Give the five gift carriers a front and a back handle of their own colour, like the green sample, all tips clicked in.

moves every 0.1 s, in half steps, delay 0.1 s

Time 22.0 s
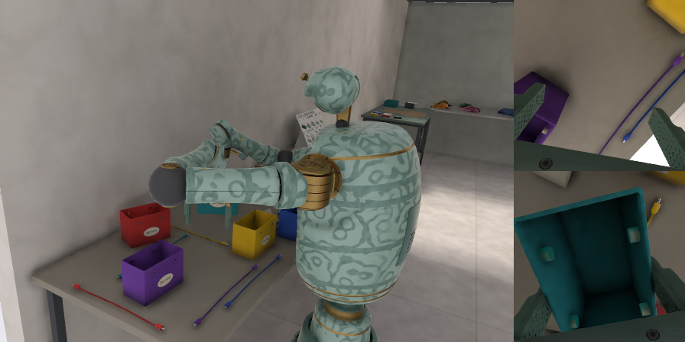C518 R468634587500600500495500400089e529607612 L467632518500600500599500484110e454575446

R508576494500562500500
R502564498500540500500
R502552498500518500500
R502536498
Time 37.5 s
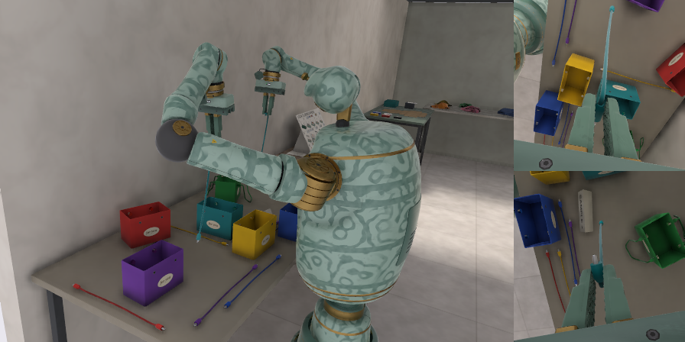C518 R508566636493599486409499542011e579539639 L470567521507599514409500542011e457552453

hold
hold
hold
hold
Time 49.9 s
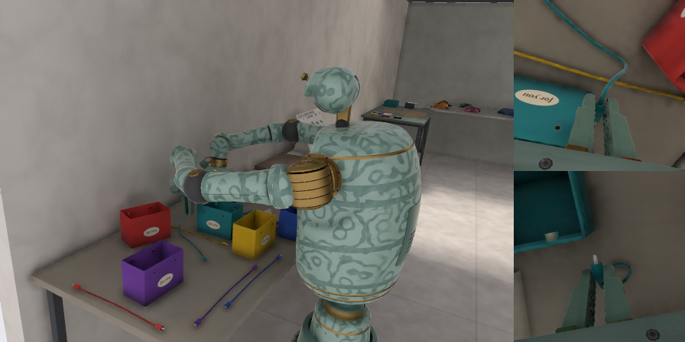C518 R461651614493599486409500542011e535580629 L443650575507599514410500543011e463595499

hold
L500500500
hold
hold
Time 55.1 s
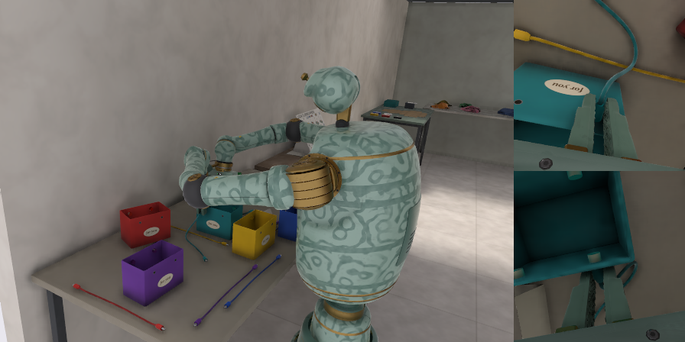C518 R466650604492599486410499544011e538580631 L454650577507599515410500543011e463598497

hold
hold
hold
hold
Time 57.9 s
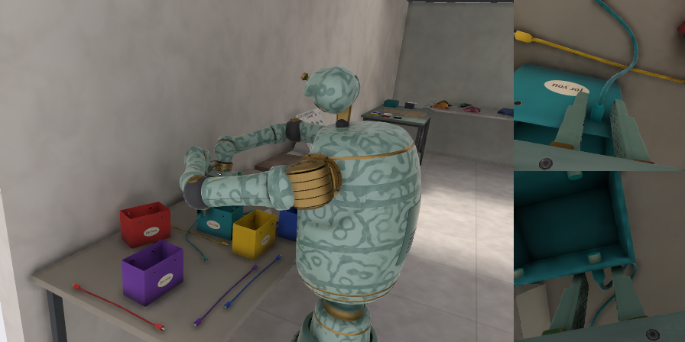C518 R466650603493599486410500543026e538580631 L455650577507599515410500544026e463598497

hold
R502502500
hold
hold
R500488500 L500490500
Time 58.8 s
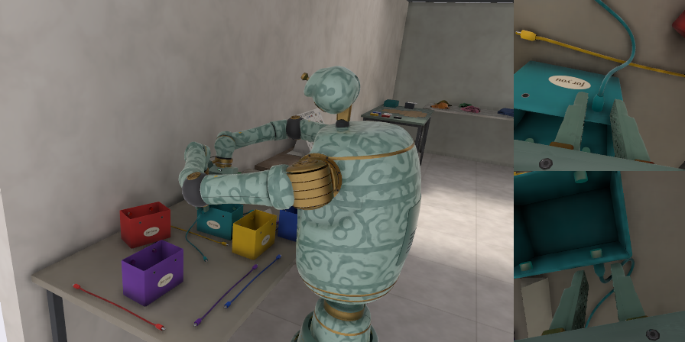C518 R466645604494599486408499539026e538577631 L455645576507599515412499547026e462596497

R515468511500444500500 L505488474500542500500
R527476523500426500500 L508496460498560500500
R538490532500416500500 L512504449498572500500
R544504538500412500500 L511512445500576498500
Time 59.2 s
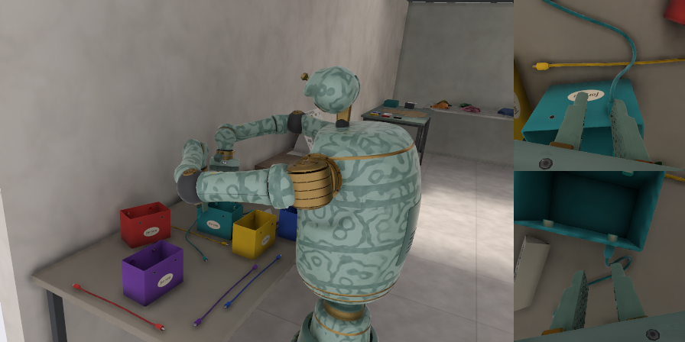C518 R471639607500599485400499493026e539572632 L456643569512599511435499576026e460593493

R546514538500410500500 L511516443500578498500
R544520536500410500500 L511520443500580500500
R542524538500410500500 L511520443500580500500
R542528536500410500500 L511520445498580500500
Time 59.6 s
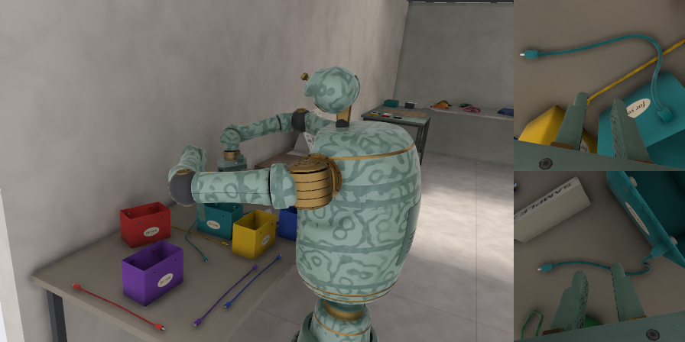C518 R480642616510599489427499431026e544570635 L458647557516599503490499600026e456590484

R542530536500410500500 L509522445498580500500
R540530534500410500500 L511522445500580500500
R540530534500412500500 L509522445500578500500
R540532534500412500500 L509522445498578500500
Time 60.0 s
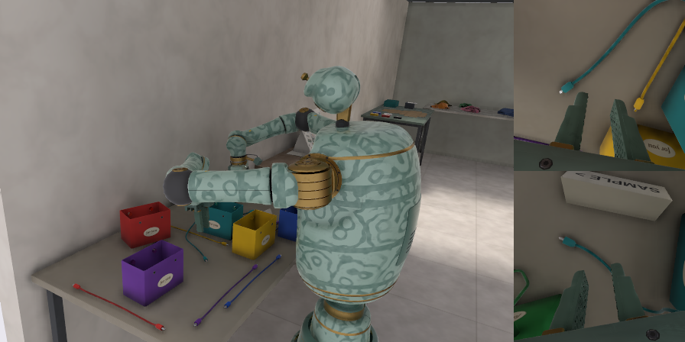C518 R488648623514599496480499402026e548570638 L460651546514599494543499590026e454588478

R540532534500414500500 L512522449498576500500
R536528530500420500500 L510520455500568498500
R529522525502432500500e520490509 L508516462500556498500
R521516517502452500500 L505510474500538500500
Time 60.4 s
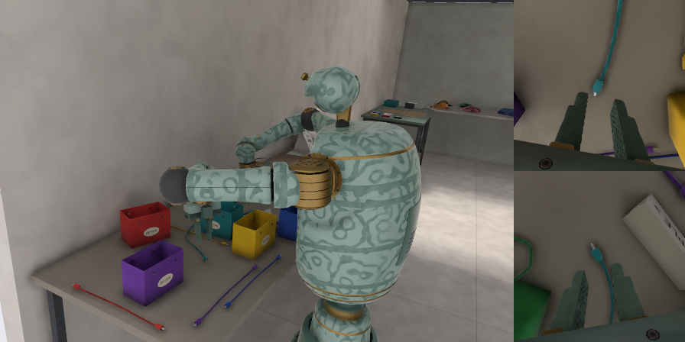C518 R498655631513599507550500413026e553570641 L462656534508599487588500547026e453585472

R512510509500472500500 L503506486500522500500
R506506506500488500500 L502506494
L500502498500502500500
hold
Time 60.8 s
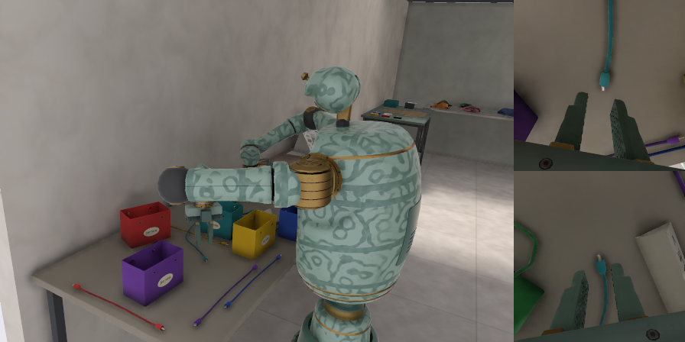C518 R500657633512599510565500424026e556569642 L463657531506599486594500534026e453584469

hold
R498510496 L500512504500494500500
R494524494 L500524508500490500500
R490542490 L500540510498484502500
R487554489498498500500 L503552512498480502500e507542514
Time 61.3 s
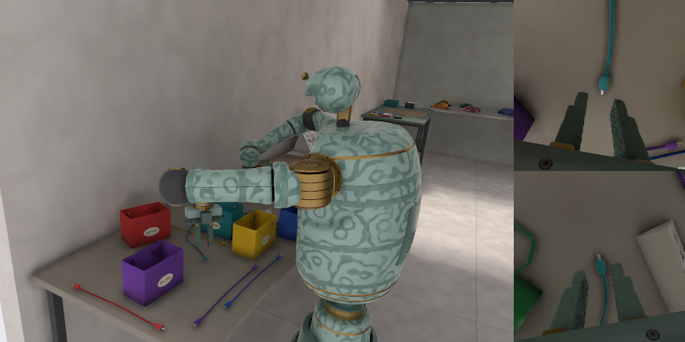C518 R499659633512599511565500424026e555570641 L463659532506599486593500537026e453585470

R492554492 L502552508500486500500
R496546496 L500544502
R500532498 L500530500
R502518498 L502518500
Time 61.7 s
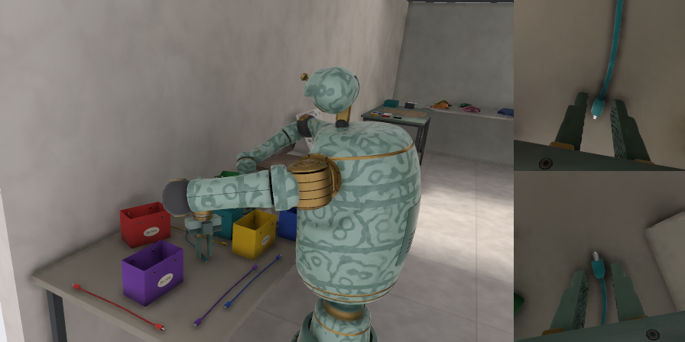C518 R497670631512599510565499424026e550577640 L463670534507599486589500546026e455593473

R502510500 L500508500
hold
hold
R502510500500500498474 L500508500500500500475
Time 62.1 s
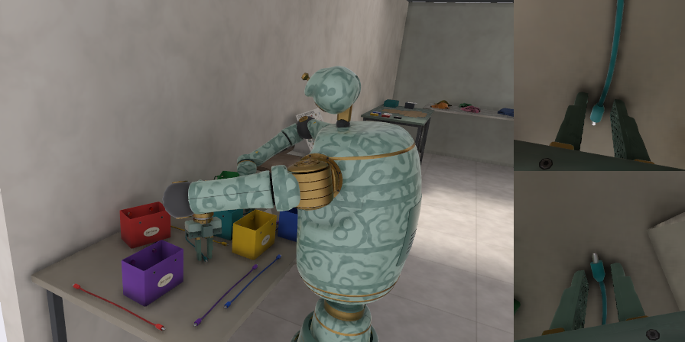C518 R497671631511599510565500424026e550578639 L463671534507599486589500546026e455594473

hold
hold
hold
R504502498 L496502496
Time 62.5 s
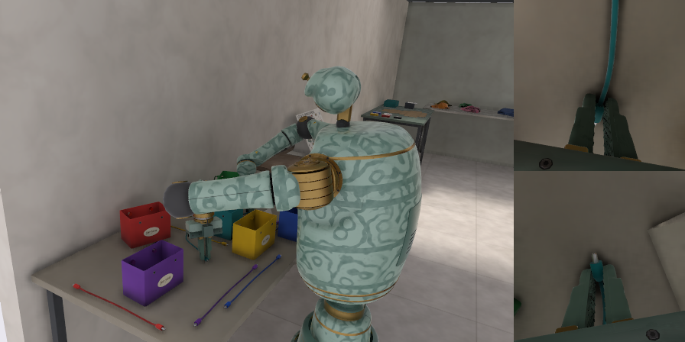C518 R497671631511599511565501424011e550578639 L464671534508599486589499546010e455594473

R504488498 L496492496
R502476498498502500500 L498478498
R502470498500506500500 L502468500500498502500
R498474496500520500500 L502472502500488500500
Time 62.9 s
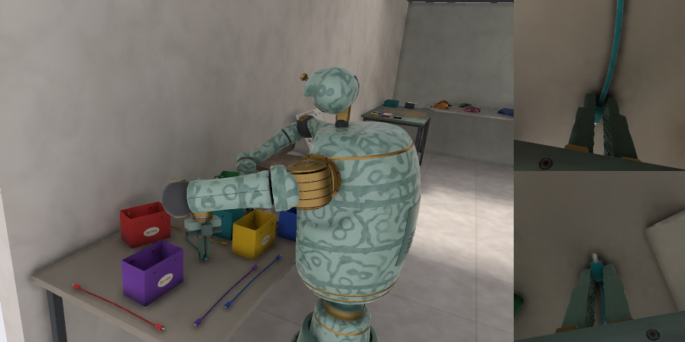C518 R497669631512599510565500424011e551577640 L463669534507599486589500546010e455593472

R494480490500540500500 L500480508500474500500
R489482485500560500500 L499484518500460500500
R485482477500578498500 L499484526500444500500
R481482471500588498500 L500482532500432500500
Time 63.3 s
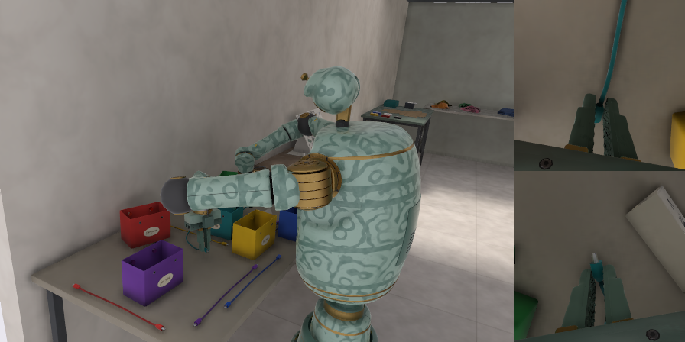C518 R496664630513599507546500411011e550575640 L463664535509599487581500559010e454591472

R478482469500590500500 L500482536500424500500
R481484471502590500500 L500482540500422502500
R480484469500592500500 L498484540500422502500
R478484469500592500500e498502498 L498486540502422500500
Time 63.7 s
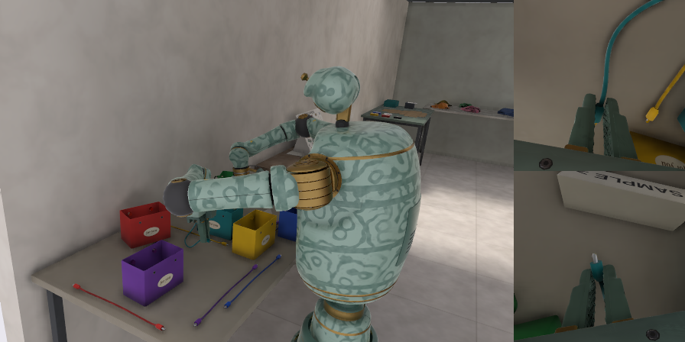C518 R491659623515599496473500404011e548577638 L462659544514599494533501595010e455594475

R478486469500592500500 L498486540502422502500
R478486467500592500500 L498486540500420502500
R480486469500590500500 L498486542500420502500
R480486469500590500500 L500486542500422500500
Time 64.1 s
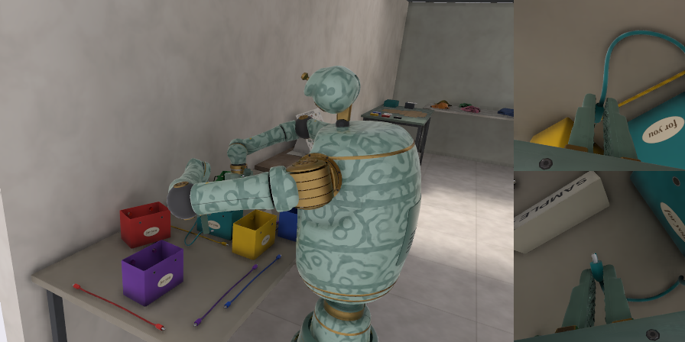C518 R487656616509599488422500438011e548578638 L462655552515599503480500598010e457597478

R478486469500592498500 L500486540500422500500
R478488469500588498500 L500488536502428502500
R483490473500578500500 L497490530502440502500e509516518
R487492479500560500500 L499492524500454500500e509512518
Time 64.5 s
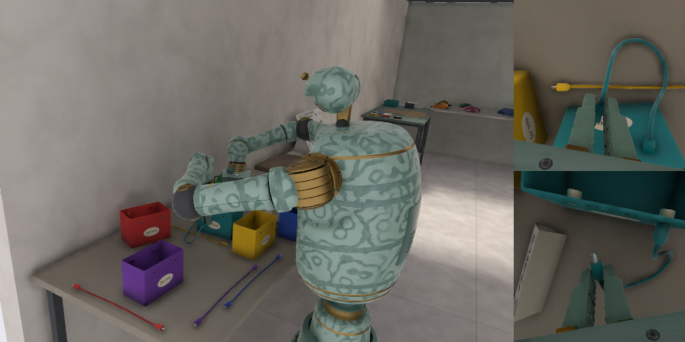C518 R482652610500599484400500503011e549580638 L461652561511599511428500569010e459600483

R491494486500540500500 L501496516500470500500
R496498492500522500500 L500500508500484502500
R500502496500508500500
hold
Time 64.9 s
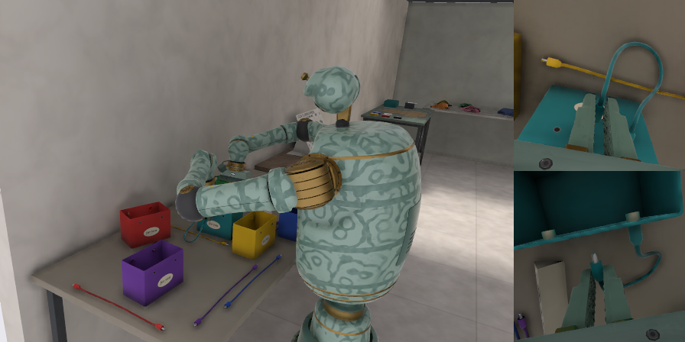C518 R479650606493599486410500543011e549580638 L461650566506599514410500543010e460602486

hold
R517502489 L520500493
R535500478 L539500486
R537500474502498500500 L545500488
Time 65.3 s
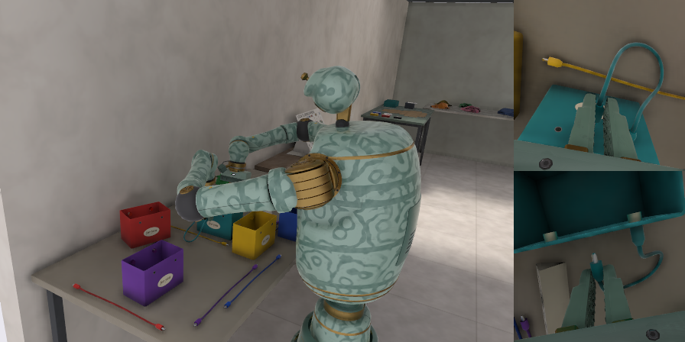C518 R480650605493599486410500544011e550580639 L463650565506599514410500543010e460602485

R531502472 L542500494
R515502479 L526502503
R503502488e492492496 L512504505
L504502504
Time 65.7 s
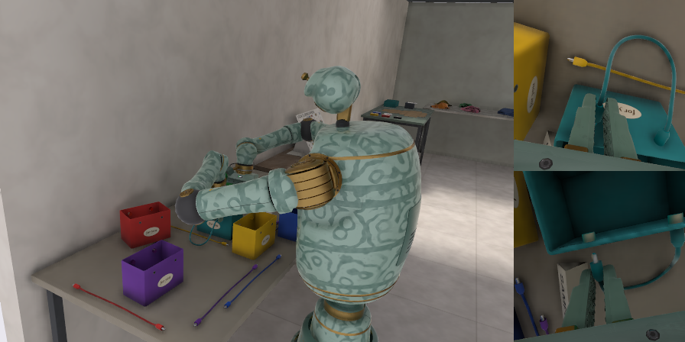C518 R486650599493599487410499543011e552580640 L471650564506599514410499543010e461604485

hold
R500502498
L502502500
hold
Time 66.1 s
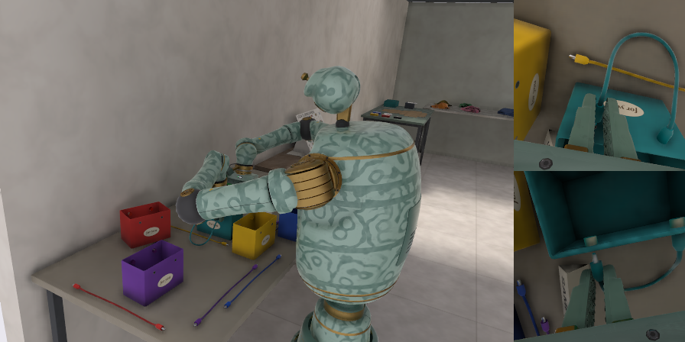C518 R486650599493599487410500543011e551579640 L471650565506599514410500543010e461604485

R500500498 L502502502
R498500494 L504500504500500498500
R498502492 L504500506
R498502492498500498500 L504500506
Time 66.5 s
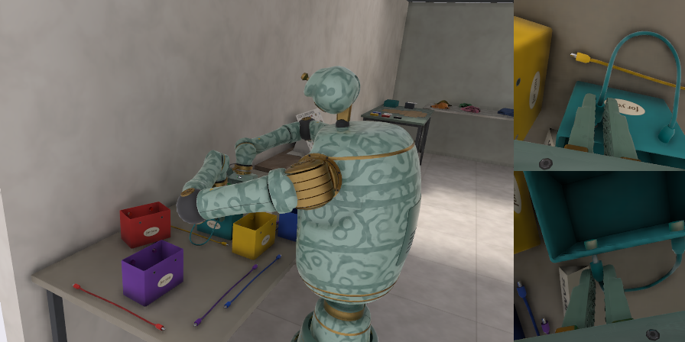C518 R486650598493599487410500543011e551579640 L472650565507599514410500543010e461604486

R496500490 L504500510502500500500
R493498486496500502500 L507498514504500500500
R493498480494500504500 L511498519508502498500
R491498476492498504500 L513498523508502496500
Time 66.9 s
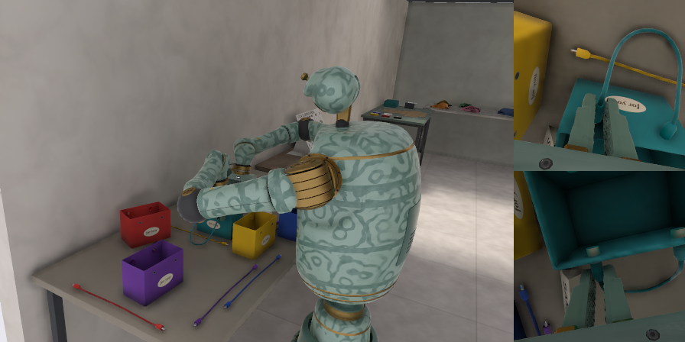C518 R485650596494599485410501543011e550580639 L472649567507599514410500543011e461604487

R491500478494498504500 L511500517
hold
L511500514508502500500
hold
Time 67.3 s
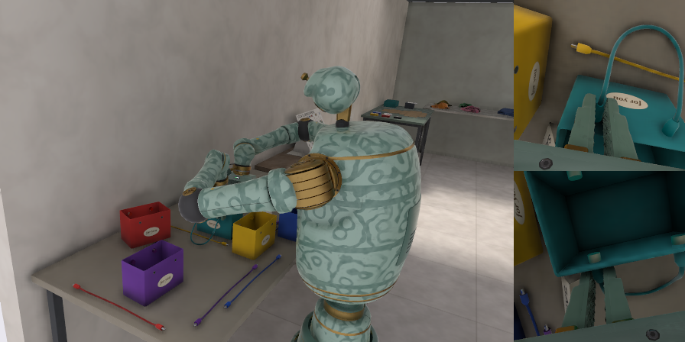C518 R484650595493599485410500544011e549580639 L473650568508599515410501543010e462604488

L511498514506502498500
hold
hold
R497500488496498502500 L508500508504502500500
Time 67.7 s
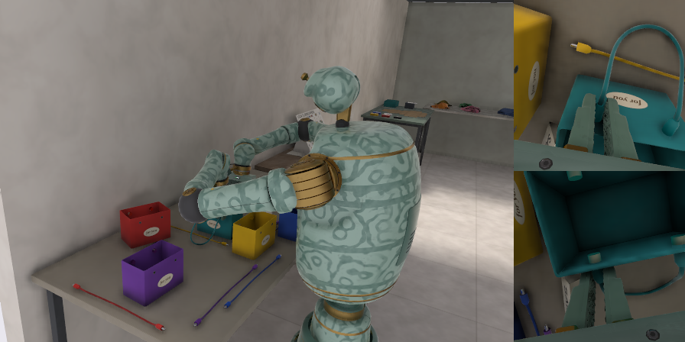C518 R484650595493599485410500544011e549580639 L473650568508599515410500543011e462604488

R500500492500498500500 L506500504502502500500
R502502498502498500500 L502502500500500500500
R502502502502498500500 L500502496498500500500
hold
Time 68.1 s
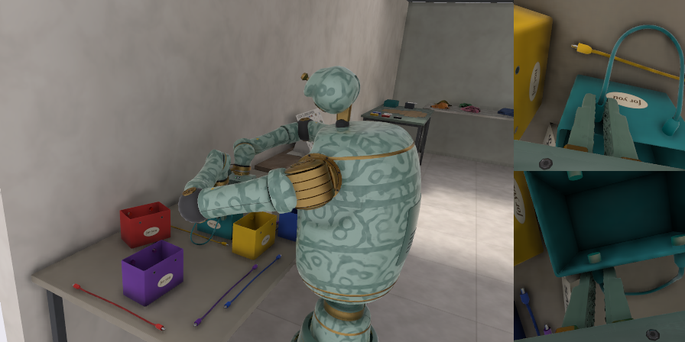C518 R484650595494599485410500543011e549580639 L473650568507599515410500543011e462604488

R502502504
hold
hold
R502502504502500500515 L498502496498500502515
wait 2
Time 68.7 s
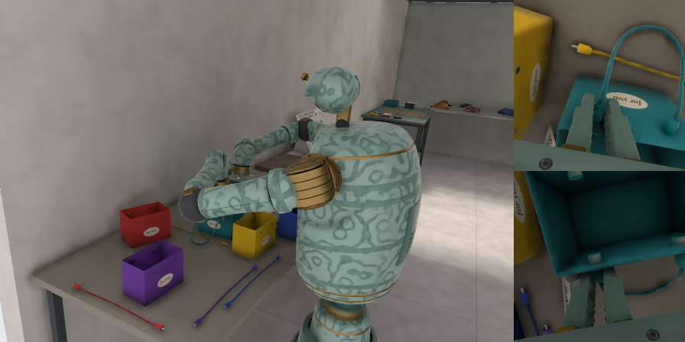C518 R484650595494599485409500542011e549580639 L473650568507599515410500543013e462604488

hold
R500494498 L502496500
R500484498 L502486500
R502476500500498500500 L500478498
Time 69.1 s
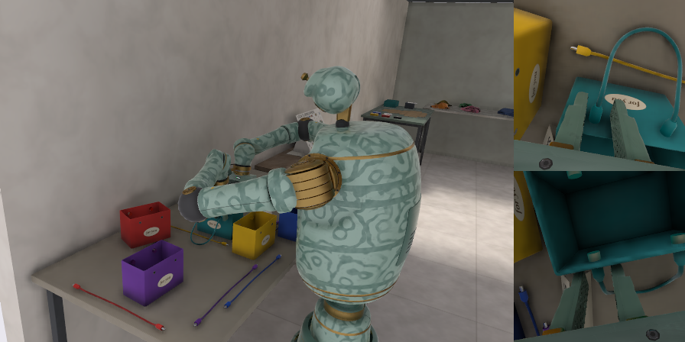C518 R484650596494599486409500542026e549580639 L473649568507599514410500543026e462603488

R502474500500492500500 L500474496
R496474498502476498500 L499476484
R488474497504458498500 L496480466
R478474493506440500500 L493482442
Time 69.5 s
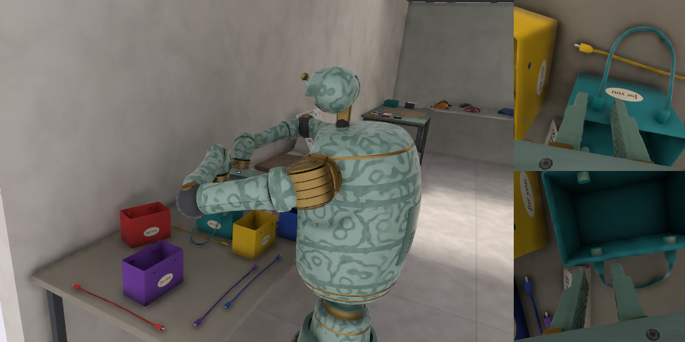C518 R484645596494599486407500538026e548576638 L473644567506599514410500543026e460600487

R467474490508426500500 L492482420502500498500
R459476488508420502500 L491482406
R455478486508416502500 L489484398
R453482488508414504500 L489484396
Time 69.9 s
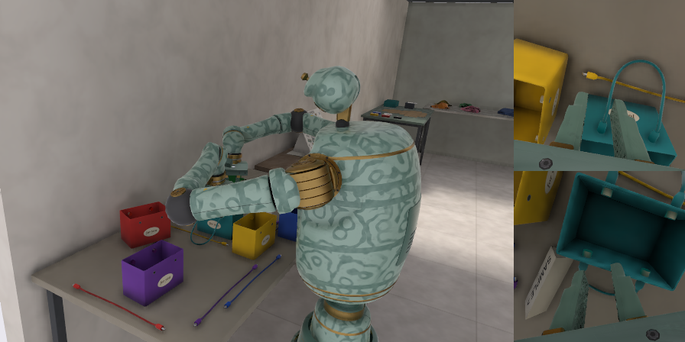C518 R477638594502600491402500481026e539570632 L471639550507599515410500543026e456599471

R451484488506414506500 L489486394
R457486488504422506500 L491488404
R461490488504432506500 L494490418
R472494491504446506500 L495494440
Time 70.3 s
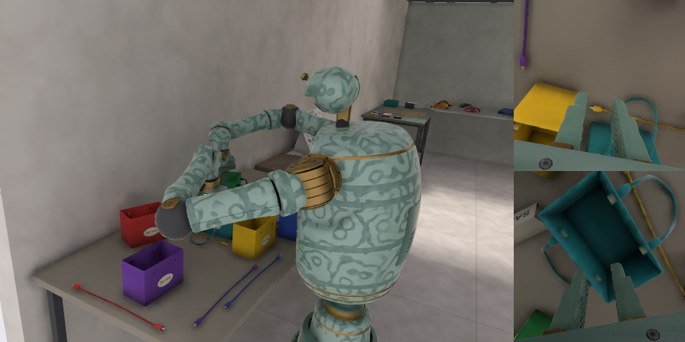C518 R467634591503600497432500427026e530565622 L468636528507599515410499543026e457597449

R482496495502464504500 L496498462
R490498498500482502500 L497498480500500498500
R496500500500494502500
R500502500
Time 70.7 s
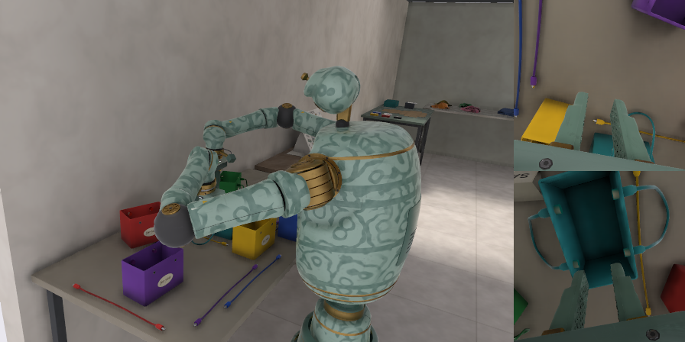C518 R462632590501600500456500410026e527564618 L467634518507599515410500543026e459595439

hold
hold
R502502500500500500540
R502502500500500500540
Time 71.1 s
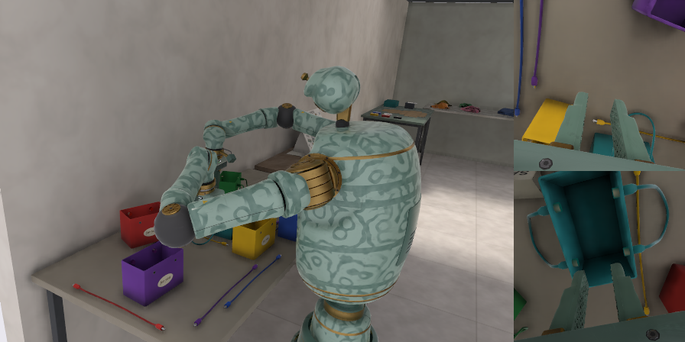C518 R462632590500600500457500410027e527564618 L467634518508599515410500543026e459595439

R502502500500500500540 L502502500
R500502500500500500540
R500500500500500500536
hold
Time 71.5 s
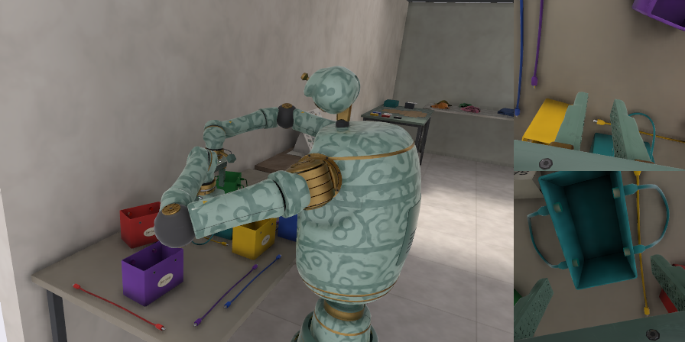C518 R462632590500600500457500410110e527564618 L467634518508599515410500543026e459595439

hold
R502502500
R508506498
R516512493
R525526487
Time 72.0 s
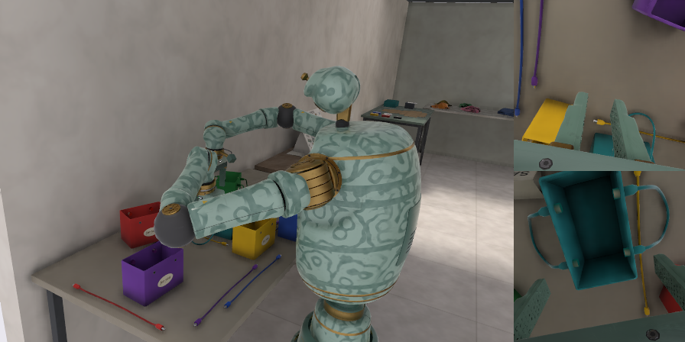C518 R462633590500600500457500410110e527564619 L467634518508599515410500543026e459595439

R537544480
R533560484
R518570493
R506566496
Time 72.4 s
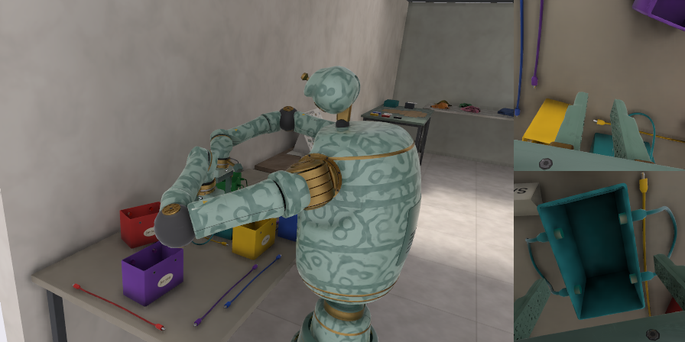C518 R469641587500600500457500410110e529568622 L467634518508599515410500543026e459595439

R500548498
R502526500
R502510500
hold
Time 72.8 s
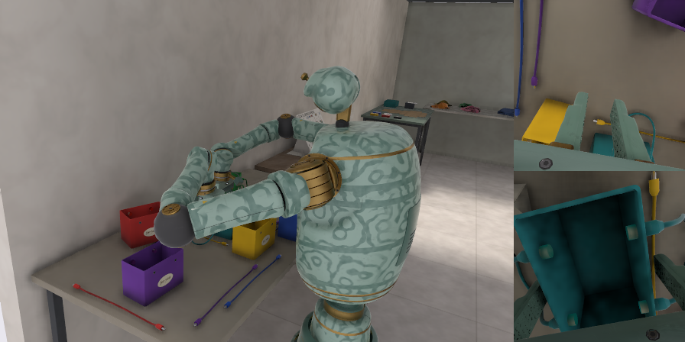C518 R469652586501600500457500410110e528574621 L467634518508599515410500543026e459595439

hold
R500502500500500500497
hold
R502502500500500500497
hold
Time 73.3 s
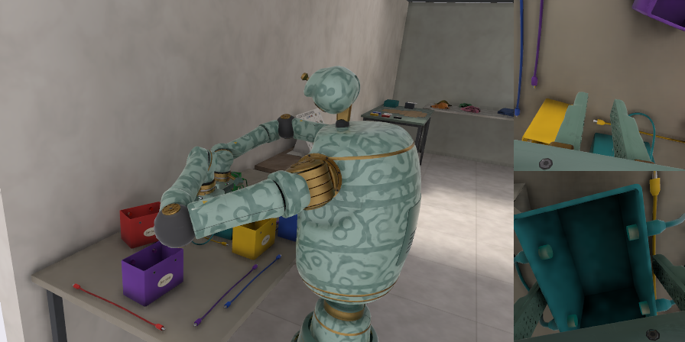C518 R469652586501600500457500410107e528575621 L467634518508599515410500543026e459595439

R500500500500500500497
hold
R502502498500500500497
R502502500
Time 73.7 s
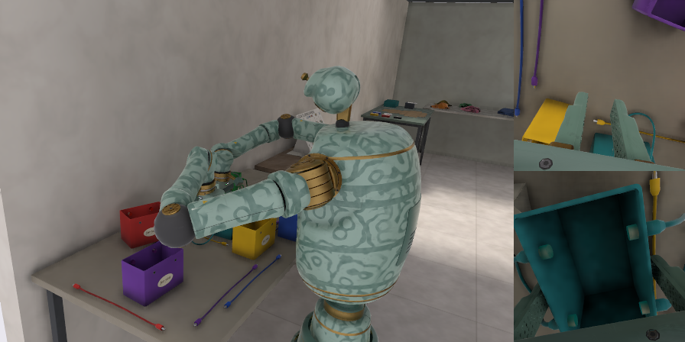C518 R469652586501600500457500410101e528575621 L467634518508599515410500543026e459595439

R500502500500500500497
hold
R502502500500500500497
hold
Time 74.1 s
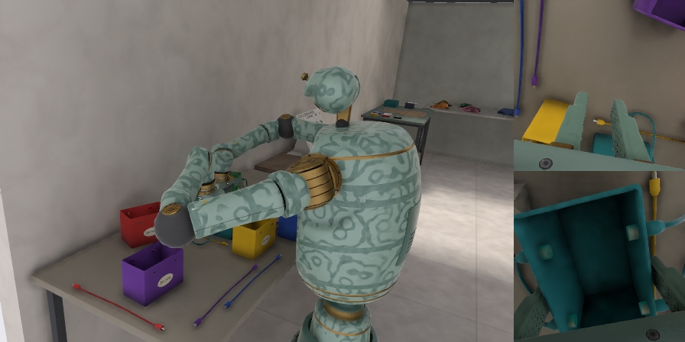C518 R469652586501600500457500410095e528575621 L467634518508599515410500543026e459595439

R500500500500500500497
hold
R502500498500500502497
R502502500
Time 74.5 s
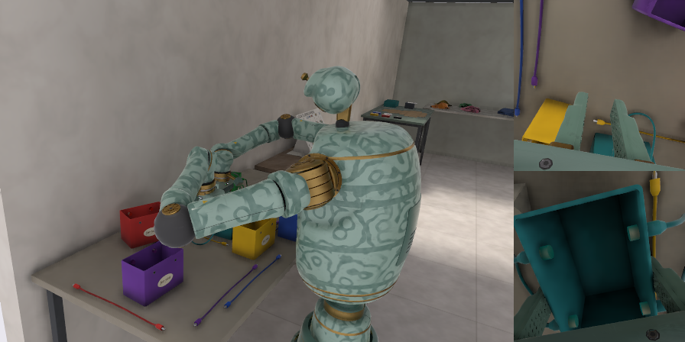C518 R469652586501600500457500410090e528575621 L467634518508599515410500543026e459595439

R502494500
R500482500
R498460500500496500500
R496438502500488500500
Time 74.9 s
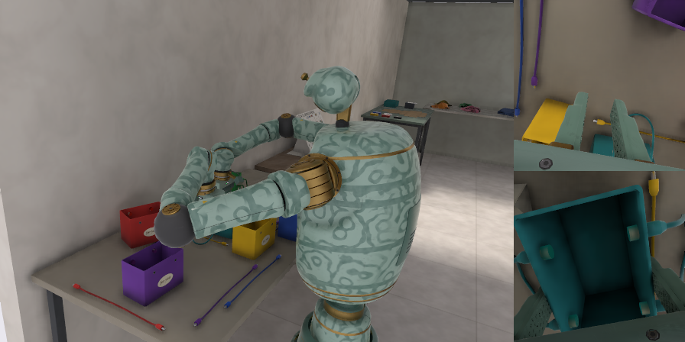C518 R469651586500600500457500410089e528574622 L467634518508599515410500543026e459595439

R492432508500474500500
R485444515500458500500
R477466519500440500500
R469488524500424500500
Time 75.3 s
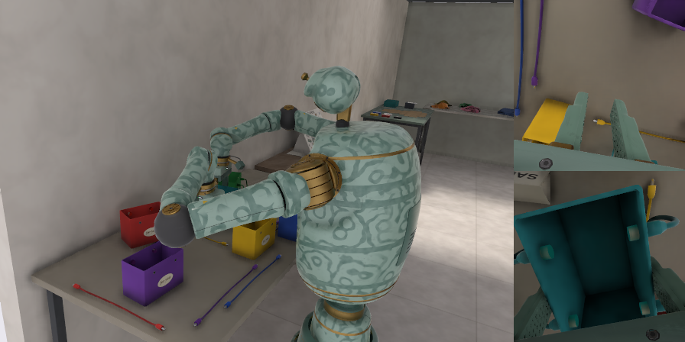C518 R467637588500600500476500403089e529565622 L467634518508599515410500543026e459595439

R465504528500414500500
R465516528500410500500
R465526528500410502500
R465532528500412502500
